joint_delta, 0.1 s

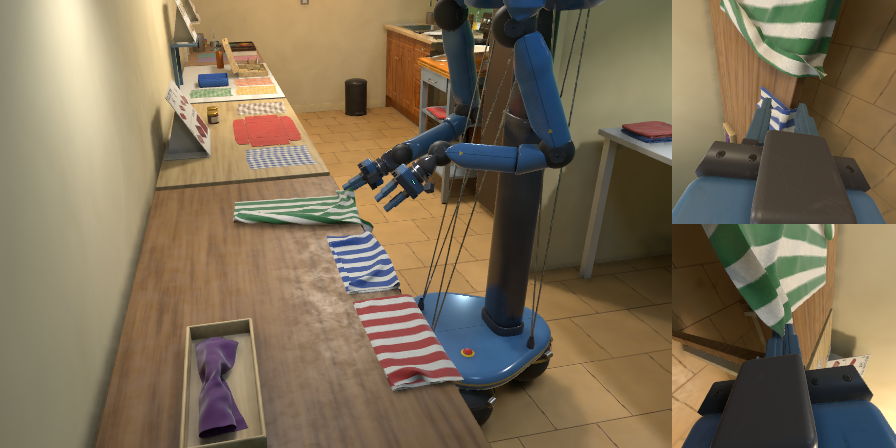R joints -20 -24 101 -48 -24 -35, 451 -153 824, 88 0 -47, 47 0 88, 5. L joints -28 -30 121 -27 -47 -52, 401 130 880, 77 -3 -64, -64 0 -77, 36. Torso joints 720. Base. Camera 846 1639 1540, -18 -89 -42, -98 20 -2

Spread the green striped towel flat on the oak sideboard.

R500500500500500500495 L480505506479467521500 B500500500
